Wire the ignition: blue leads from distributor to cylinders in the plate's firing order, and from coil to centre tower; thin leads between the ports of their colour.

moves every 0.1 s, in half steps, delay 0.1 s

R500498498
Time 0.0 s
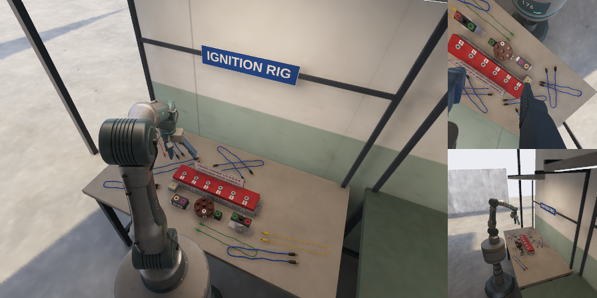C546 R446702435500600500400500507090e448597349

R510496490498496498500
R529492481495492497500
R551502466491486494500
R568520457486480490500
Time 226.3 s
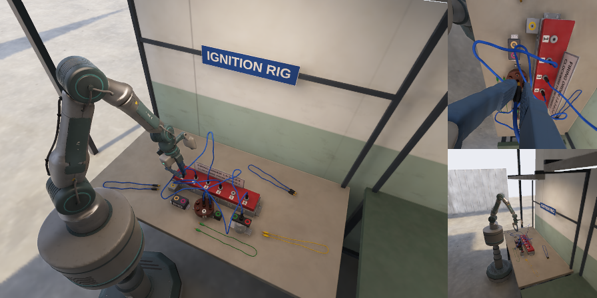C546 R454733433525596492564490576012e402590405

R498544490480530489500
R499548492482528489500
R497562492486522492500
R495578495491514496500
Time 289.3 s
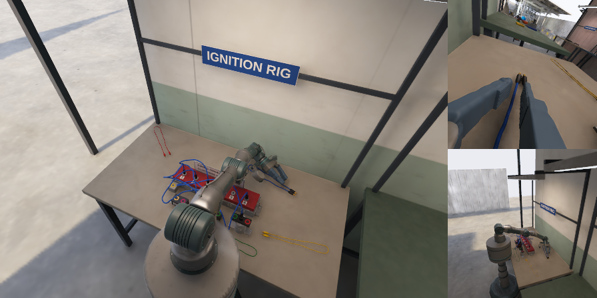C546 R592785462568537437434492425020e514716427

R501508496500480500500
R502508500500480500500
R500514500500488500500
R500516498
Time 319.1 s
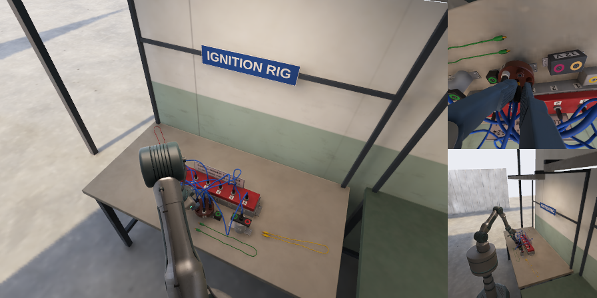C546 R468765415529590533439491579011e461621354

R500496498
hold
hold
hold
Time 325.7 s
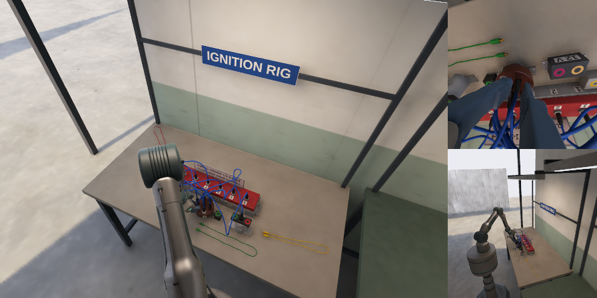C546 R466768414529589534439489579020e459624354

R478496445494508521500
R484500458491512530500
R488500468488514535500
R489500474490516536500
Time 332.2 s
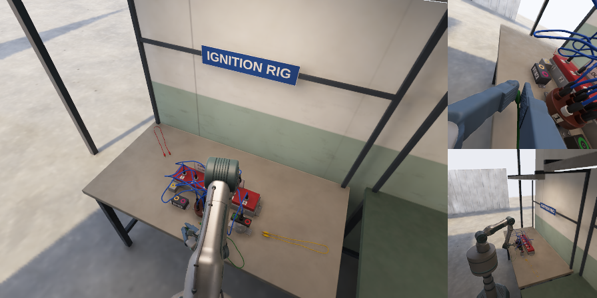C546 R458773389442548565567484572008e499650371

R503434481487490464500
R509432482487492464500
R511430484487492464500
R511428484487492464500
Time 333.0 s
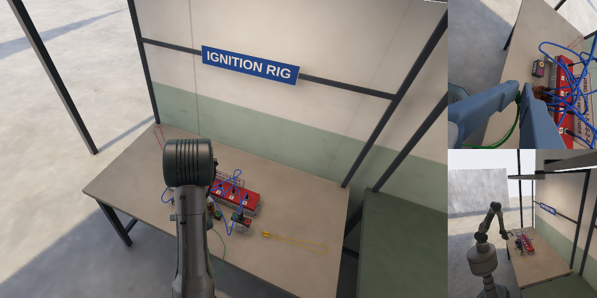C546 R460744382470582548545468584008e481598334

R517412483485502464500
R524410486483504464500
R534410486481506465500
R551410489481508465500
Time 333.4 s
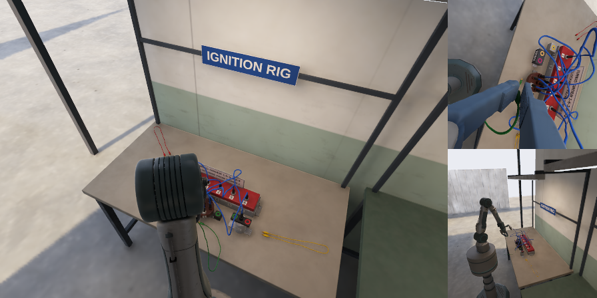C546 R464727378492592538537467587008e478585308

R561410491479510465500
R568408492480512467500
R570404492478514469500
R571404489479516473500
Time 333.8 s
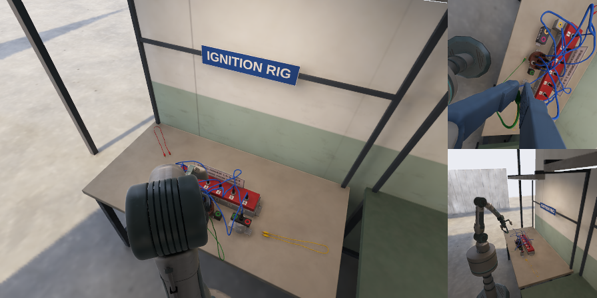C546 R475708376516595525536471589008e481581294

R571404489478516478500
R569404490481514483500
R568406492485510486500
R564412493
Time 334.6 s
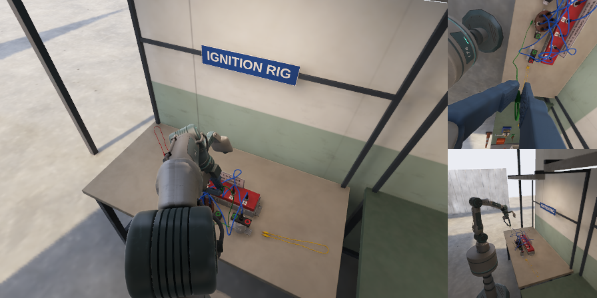C546 R500674372535594505542480588008e485579281

hold
hold
hold
hold
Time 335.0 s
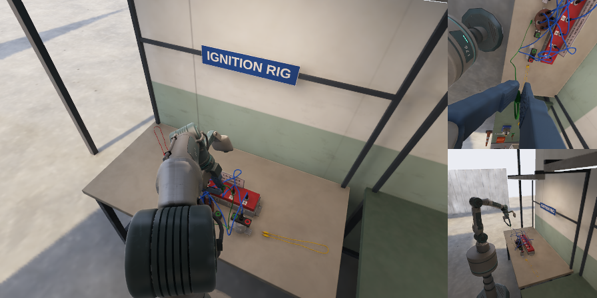C546 R500674372535593505542480588008e485579281

R502498498
hold
hold
hold
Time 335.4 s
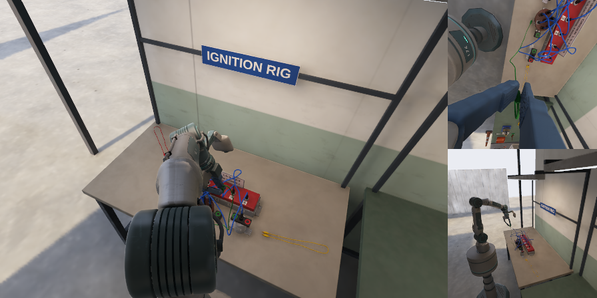C546 R500674372535593505542480588008e485579281

hold
hold
hold
hold
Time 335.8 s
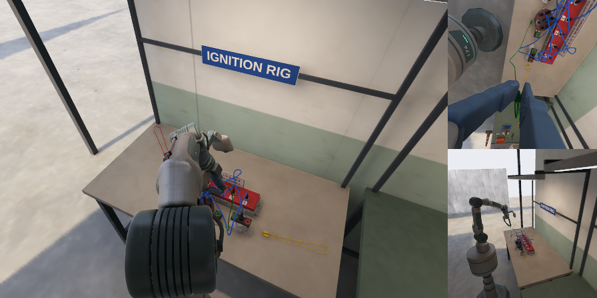C546 R500674372535593505542480588008e485579281

hold
hold
hold
hold
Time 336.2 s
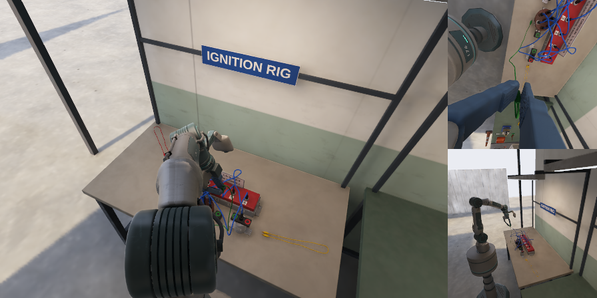C546 R500674372535593505542480588008e485579281

hold
B499498500
B494491500
B488480500
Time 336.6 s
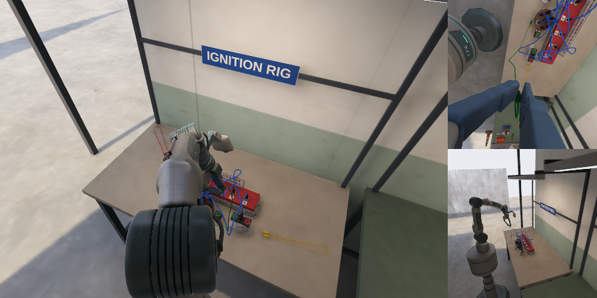C546 R500674372535593505542480588008e485579281

B481468500
R509496492 B475458500
B470451500
B467446501
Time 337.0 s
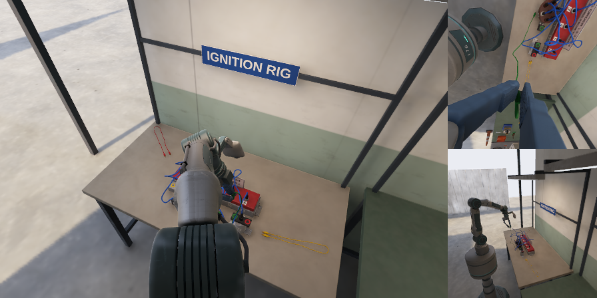C546 R511674364536593505542480588008e496579273

B466444501
B466444500
B467447500
B471452500
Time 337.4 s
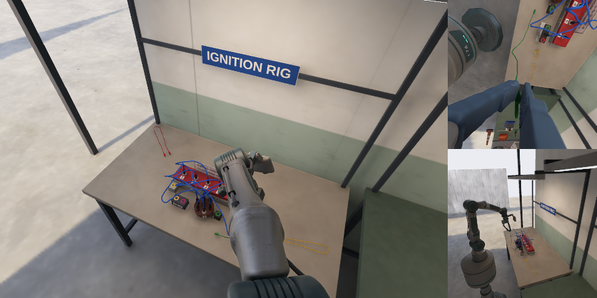C546 R533674348535593505542480588008e517579257

B476460500
B482470500
B488481501
hold
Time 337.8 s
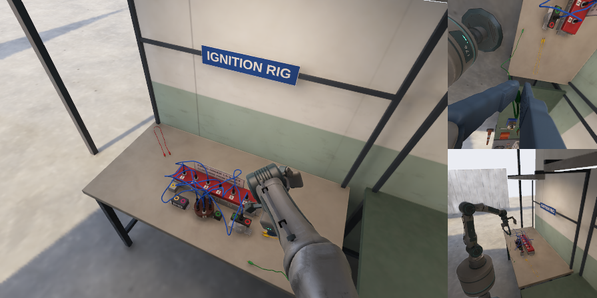C546 R550674336535594505542480588008e533579246

hold
hold
hold
hold
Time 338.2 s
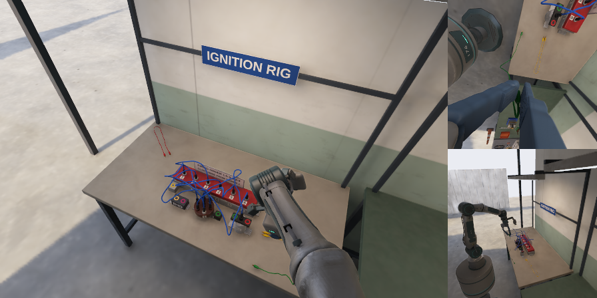C546 R550674335536593505542480589008e535579244

hold
hold
hold
hold
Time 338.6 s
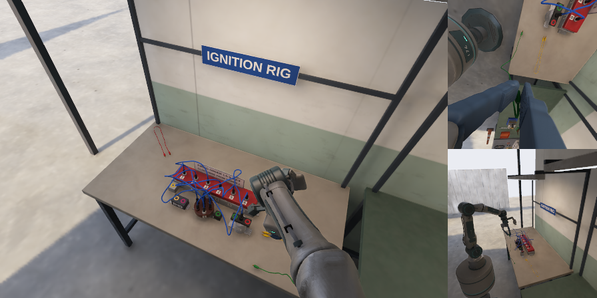C546 R550674335535593505542480589008e535579244

R520484509
R540470521
R559462532
R565460535
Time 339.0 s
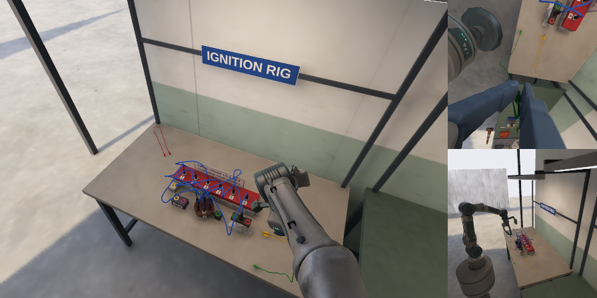C546 R554671337535594505542480589008e536579245

R571460532
R574464525
R578470516
R579474512
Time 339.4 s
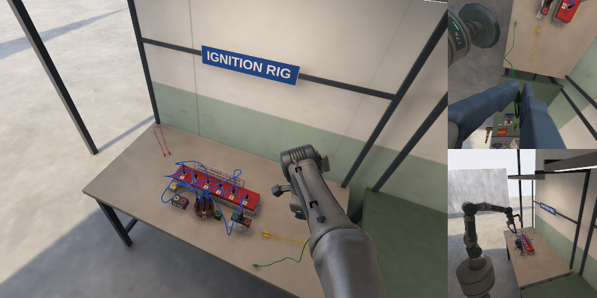C546 R568664344535594504542480589008e537579250

R573478509
R560482507
R535488504
hold
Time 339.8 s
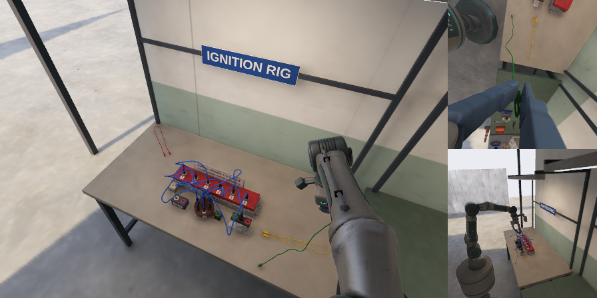C546 R583660347535594505542480589008e540580254

hold
hold
hold
hold
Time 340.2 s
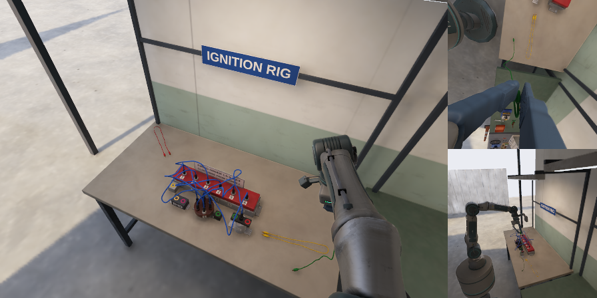C546 R585659347536593505542480589008e540580254

hold
R498498498
hold
hold
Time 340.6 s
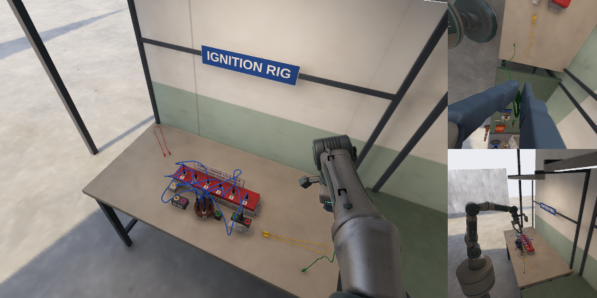C546 R585659347535593505542480589008e540580254

hold
hold
hold
hold
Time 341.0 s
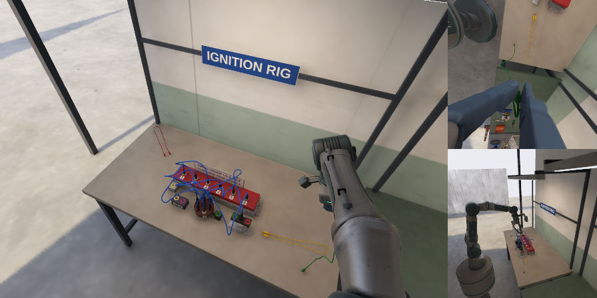C546 R585659347535593505542480589008e540580254

R479518506
R458540516
R437560523
R428568529
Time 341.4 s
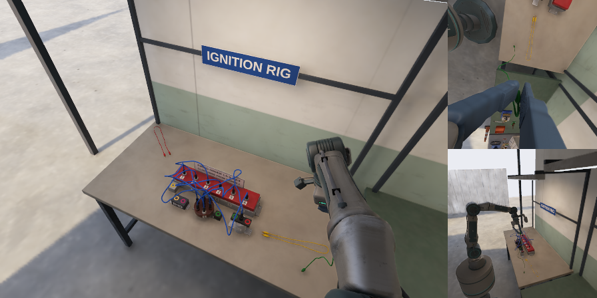C546 R581663349536593505542480588008e540580256

R424574530500500498500
R424574530
R422576530502500500500
R422576530502500500500
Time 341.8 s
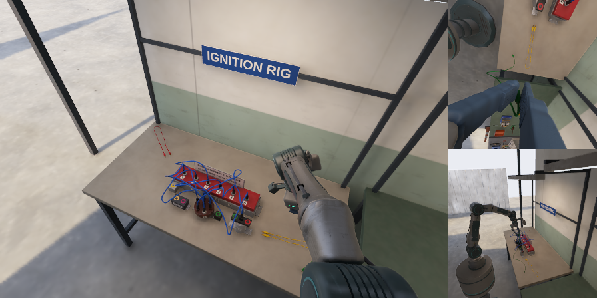C546 R566678356537593504542479589008e537583266

R422576530
R422576530500500500500
R423576526500500500500
R423578524
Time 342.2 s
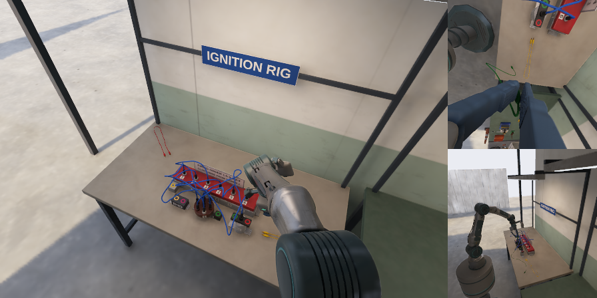C546 R550695363538592504542479588008e532587278

R423578522502500500500
R422578520
R422578518500500498500
R424578518
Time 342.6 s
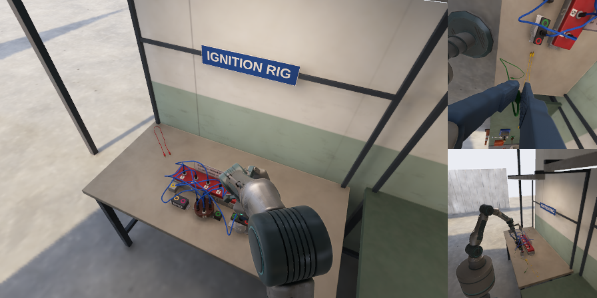C546 R533711368539592504542478588008e524595291

R424578520502500500500
R424578520502500500500
R424578520
R431578523500500500500
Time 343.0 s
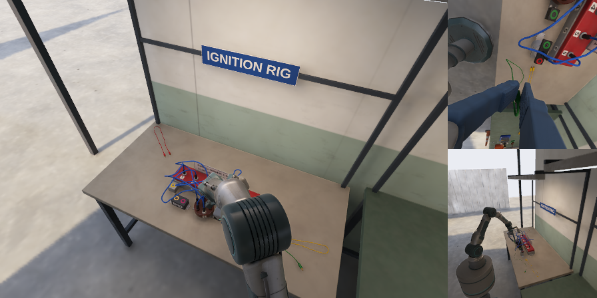C546 R517728372541591504542478588008e513606303

R459578542
R491576561502500500500
R520570576
R535562581502500500500
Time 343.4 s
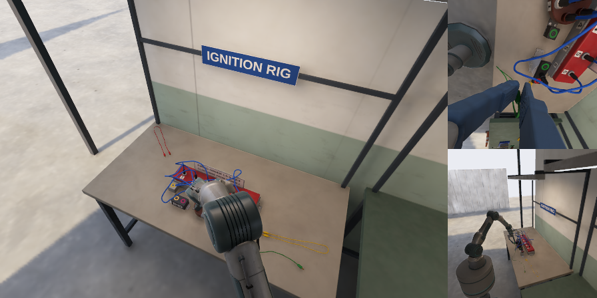C546 R507745381542591503542478588008e506621314

R540554574
R534546563
R527538550
R521528537
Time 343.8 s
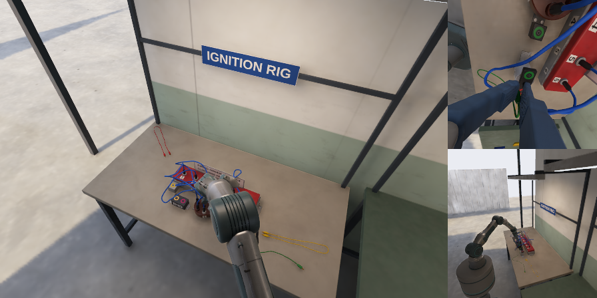C546 R514758397542591503542477588008e508637325

R516516520
hold
hold
hold
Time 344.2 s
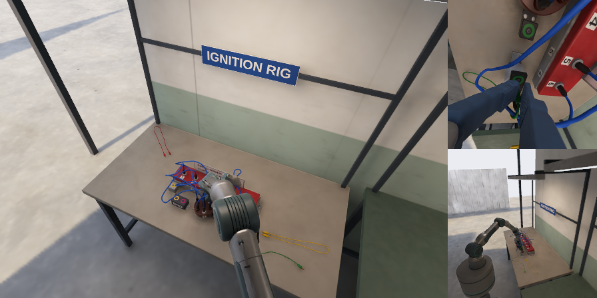C546 R516762402542591504542477588008e509643328

hold
hold
R504496499
hold
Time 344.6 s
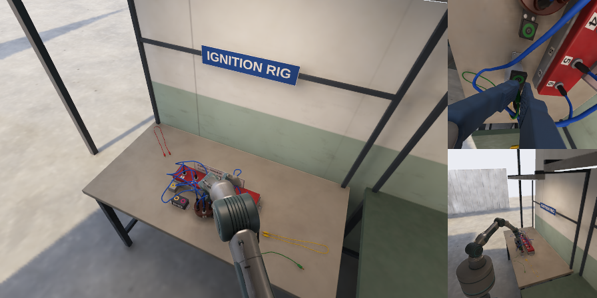C546 R516762402542591504542477588008e509643328

R504496497
hold
hold
R502514502498500498500
R503528506497500496500
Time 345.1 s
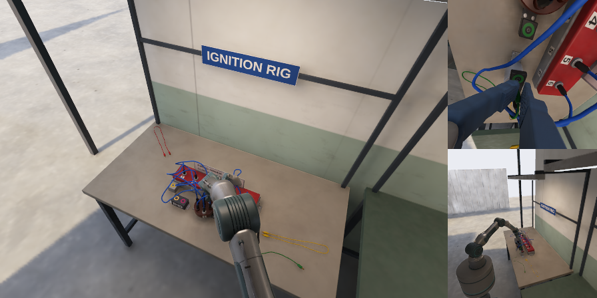C546 R517762402542590504542477588008e509643328

R503530506
R502518502
R504508497
R503504495
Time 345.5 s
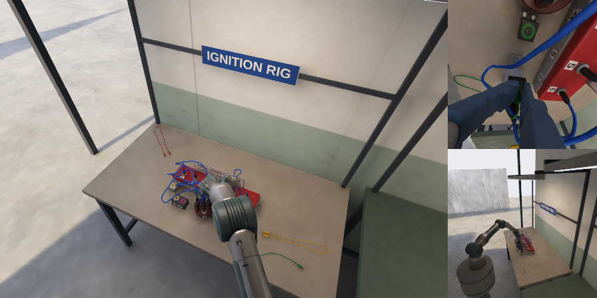C546 R517768403544590503542477588008e509649330

R502502498
R502502500
R502502500
R502504498
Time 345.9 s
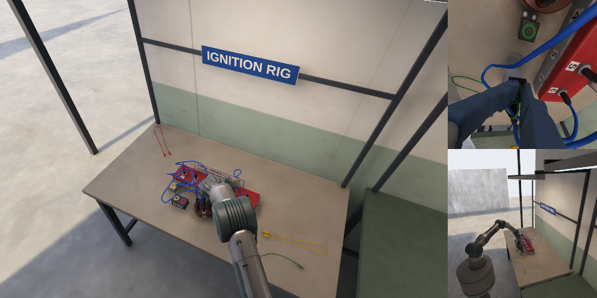C546 R517768403544590503541477588008e509650330

R504506497
R503506495500500500500
R504508497
hold
hold
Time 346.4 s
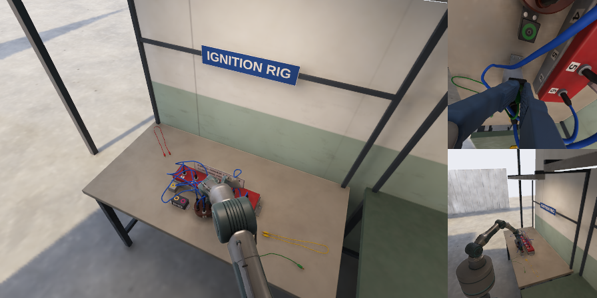C546 R517769403544590503541477588008e508650331

hold
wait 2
R506506499
R506508501
hold
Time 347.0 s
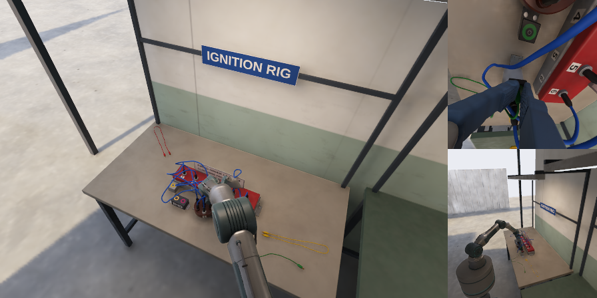C546 R517769403544590502542477588008e508651331

R504508499
R504508497
R503508495
R505508495
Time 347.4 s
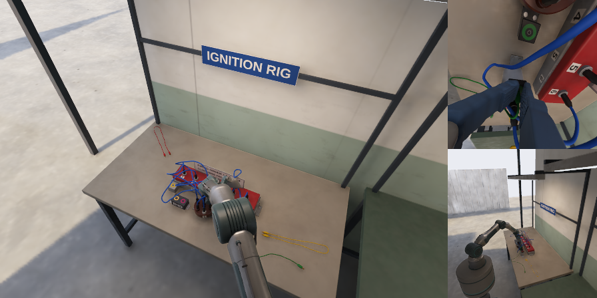C546 R517769403544590502541477588008e508652331

R507508495
hold
R509508496
R508506497
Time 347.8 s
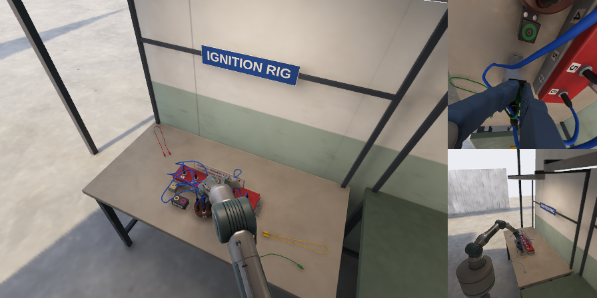C546 R517769403544590503541477588008e508651331

R506506497
hold
hold
hold
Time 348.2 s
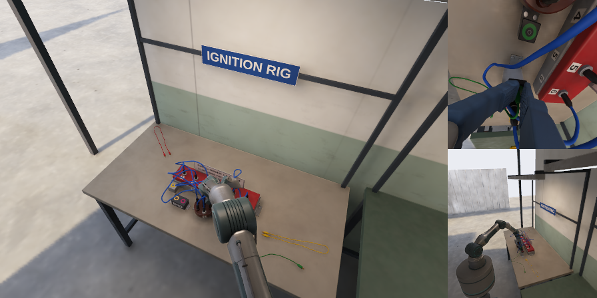C546 R517769403544590503541477588008e508651331

R502506500506498513500
R498504500513494526500
R498502500516492534500
R498502500517492536500
